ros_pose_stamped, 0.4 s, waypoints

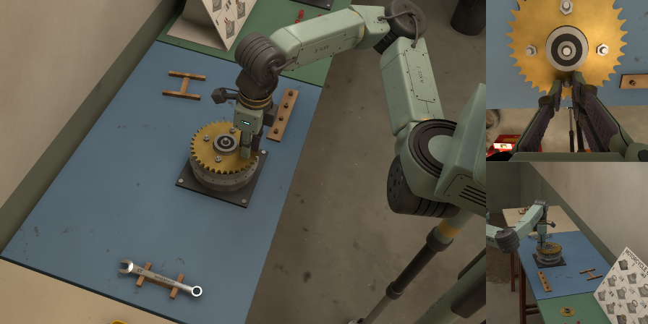R 576 -2 105, 0 0 -100, 12 -99 0, 14. Base. Camera 337 621 903, 23 -57 -79, -89 -46 8
pose: {position: {x: 0.5761, y: -0.0018, z: 0.1049}, orientation: {x: 0.998, y: 0.062, z: 0.000, w: 0.000}}
gripper: {position: 0.0143}
base: {forward: 0.0000, left: 0.0000, turn_left: 0.000}

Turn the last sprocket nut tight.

pose: {position: {x: 0.5773, y: 0.0018, z: 0.1057}, orientation: {x: 0.940, y: -0.342, z: 0.000, w: 0.000}}
gripper: {position: 0.0084}
base: {forward: 0.0001, left: 0.0000, turn_left: 0.000}
